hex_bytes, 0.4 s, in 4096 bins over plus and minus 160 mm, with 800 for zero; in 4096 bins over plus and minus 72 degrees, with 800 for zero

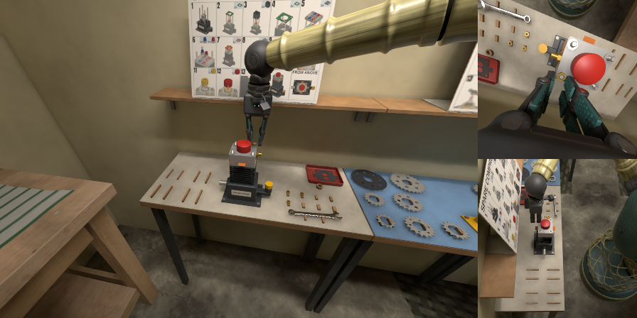R 55 287 538, -1 100 0, -99 -1 14, 19. Camera 509, 0 57 82, 100 0 0

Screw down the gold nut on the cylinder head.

81F78D7FA7FF7FAAD0FF2
